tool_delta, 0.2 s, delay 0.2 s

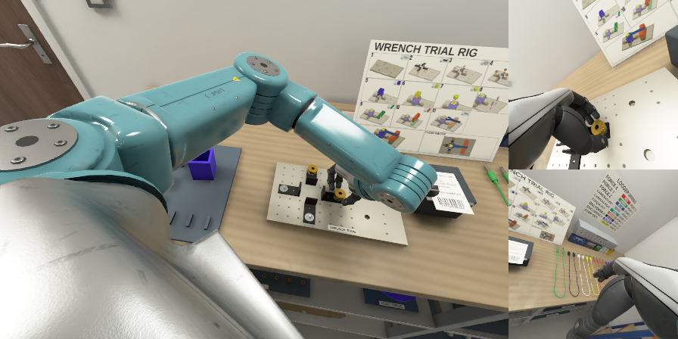R 548 173 21, 0 100 1, 76 -1 64, 96, tips 15 -12 123, 21 106 124, 4 106 125. L 215 476 327, -1 100 5, 26 5 -96, 32, tips 15 -23 124, 24 -71 125, 6 -70 126. Base. Head 50 50. Camera 518, 0 76 65, 100 0 0

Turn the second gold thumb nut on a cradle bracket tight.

R500500500t500500500m500500500 L500500500500500504489t500496500i500509500m501506499 B500500500 E499500
